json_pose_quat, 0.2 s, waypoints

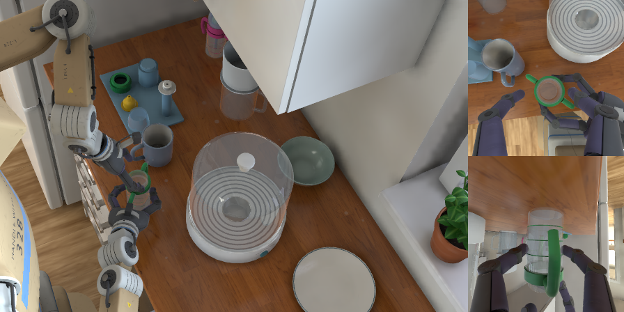R 402 116 63, 43 82 -38, -89 46 0, 52, tips 0 -37 146, 0 32 146. L 399 125 133, 46 0 -89, 0 -100 0, 71, tips 0 45 146, 0 -43 146. Base. Camera 181 -718 1537, 27 48 -83, 93 -37 9
{"right": {"position": [0.402, 0.116, 0.063], "rotation": [0.476, -0.431, 0.710, 0.290], "gripper": 0.052, "thumb": [0.000, -0.037, 0.146], "index": [0.000, 0.032, 0.146]}, "left": {"position": [0.399, 0.125, 0.133], "rotation": [0.000, -0.972, -0.002, -0.236], "gripper": 0.071, "thumb": [0.000, 0.045, 0.146], "index": [0.000, -0.043, 0.146]}, "base": [0.000, 0.000, 0.000]}

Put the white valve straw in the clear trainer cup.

{"right": {"position": [0.402, 0.117, 0.063], "rotation": [0.475, -0.431, 0.711, 0.290], "gripper": 0.037, "thumb": [0.000, -0.018, 0.142], "index": [0.000, 0.007, 0.140]}, "left": {"position": [0.413, 0.158, 0.167], "rotation": [0.005, -0.972, -0.009, -0.233], "gripper": 0.073, "index": [0.000, -0.044, 0.146]}}
